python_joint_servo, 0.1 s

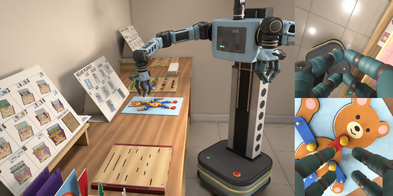R joints 83 33 -91 63 -92 84 -61, 584 -232 852, -3 0 -100, 2 -100 0, 21, tips 19 -19 131, 19 18 131, -19 18 131, -19 -18 131. L joints 94 92 -77 129 -80 103 14, 340 354 1005, 0 0 -100, 91 -41 0, 0, tips 19 7 130, 19 -6 130, -19 -8 131, -19 5 130. Torso joints 657. Base. Camera 1318 884 1343, -52 -77 -37, -81 58 -7
right.servo_j([1.445, 0.573, -1.591, 1.100, -1.613, 1.466, -1.062])
right.gripper.move(0.021)
right.move_thumb(0.019, -0.019, 0.131)
right.move_index(0.019, 0.018, 0.131)
right.move_middle(-0.019, 0.018, 0.131)
right.move_ring(-0.019, -0.018, 0.131)
left.servo_j([1.640, 1.610, -1.350, 2.244, -1.388, 1.798, 0.236])
left.gripper.move(0.000)
left.move_thumb(0.019, 0.007, 0.130)
left.move_index(0.019, -0.006, 0.130)
left.move_middle(-0.019, -0.008, 0.131)
left.move_ring(-0.019, 0.005, 0.130)
torso.move(0.657)
base.move(0.000, 0.000, 0.000)

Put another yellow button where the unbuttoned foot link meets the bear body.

right.servo_j([1.447, 0.576, -1.590, 1.104, -1.611, 1.470, -1.061])
left.move_thumb(0.019, 0.005, 0.130)
left.move_index(0.019, -0.003, 0.129)
left.move_middle(-0.019, -0.005, 0.129)
left.move_ring(-0.019, 0.001, 0.128)
